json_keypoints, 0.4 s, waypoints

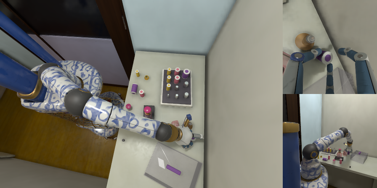R 761 -274 69, 64 -2 -76, 36 -87 33, 51, tips 0 -33 147, 29 17 147, -29 17 147. Base. Camera 578 -327 831, -11 35 -93, 99 3 -10
{"arm": {"points": [683.6, -271.8, 160.4, 748.2, -243.5, 57.1, 773.6, -305.3, 80.3], "thumb": [0.0, -33.3, 146.7], "index": [28.9, 17.0, 146.6], "middle": [-29.0, 16.5, 147.0]}, "base": [0.0, 0.0, 0.000]}

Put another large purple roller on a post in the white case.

{"arm": {"points": [689.1, -270.3, 156.2, 756.9, -249.1, 55.6, 776.7, -297.5, 74.0], "thumb": [0.0, -24.3, 147.0], "index": [23.3, 13.5, 146.7], "middle": [-22.2, 12.7, 147.0]}}
